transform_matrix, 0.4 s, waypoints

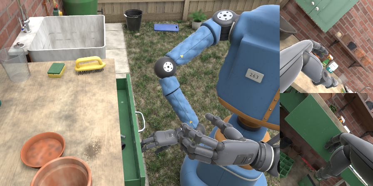R 522 -290 17, 33 -51 -79, 66 -48 58, 70, tips 17 2 124, 28 90 125, 6 87 125, -13 40 66. L 656 -75 450, -24 -97 0, -96 24 -14, 78, tips 16 1 123, 28 -94 124, 6 -94 124, -17 -94 121. Camera 1038 33 853, -61 -46 -64, -61 79 2
right matrix: 0.675 0.660 0.330 0.522 0.715 -0.477 -0.510 -0.290 -0.179 0.580 -0.794 0.017; gripper: 0.070; thumb: 0.017 0.002 0.124; index: 0.028 0.090 0.125; middle: 0.006 0.087 0.125; ring: -0.013 0.040 0.066
left matrix: -0.139 -0.961 -0.239 0.656 0.033 0.237 -0.971 -0.075 0.990 -0.143 -0.001 0.450; gripper: 0.078; thumb: 0.016 0.001 0.123; index: 0.028 -0.094 0.124; middle: 0.006 -0.094 0.124; ring: -0.017 -0.094 0.121

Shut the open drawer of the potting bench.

right matrix: 0.691 0.601 0.401 0.585 0.699 -0.415 -0.582 -0.355 -0.184 0.683 -0.707 0.014; gripper: 0.076; index: 0.027 0.092 0.124; middle: 0.006 0.098 0.124; ring: -0.013 0.040 0.067
left matrix: -0.139 -0.961 -0.239 0.656 0.032 0.237 -0.971 -0.074 0.990 -0.143 -0.002 0.450; index: 0.027 -0.094 0.124
